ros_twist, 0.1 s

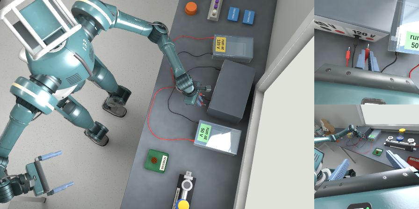R 321 -383 1210, 51 76 -41, 82 -58 -6, 110. L 611 194 900, 43 7 -90, 17 -98 0, 11. Base. Camera 703 -317 2374, -17 26 -95, 87 50 -2

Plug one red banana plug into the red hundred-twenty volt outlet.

right_twist: {linear: {x: 0.000, y: 0.000, z: 0.000}, angular: {x: 0.00, y: 0.00, z: 0.00}}
right_gripper: {position: 0.110}
left_twist: {linear: {x: 0.005, y: -0.002, z: -0.016}, angular: {x: 0.00, y: 0.00, z: 0.00}}
left_gripper: {position: 0.000}
cmd_vel: {linear: {x: 0.000, y: 0.000}, angular: {z: 0.00}}
